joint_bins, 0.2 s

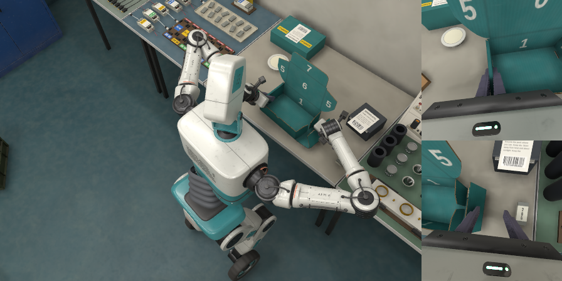R joints 107 57 -102 124 -96 69 -110, 457 -181 63, 35 17 -92, 1 -98 -18, 70. L joints 104 45 -115 140 -138 80 -75, 452 160 36, 68 0 -74, 1 -100 1, 9. Torso joints 261. Base. Camera -377 -614 1556, 27 44 -86, 77 -63 -9

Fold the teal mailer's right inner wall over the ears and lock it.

132 134 126 134 130 110 135 139 128 128 128 128 128 128 128 0 128 128 128 128
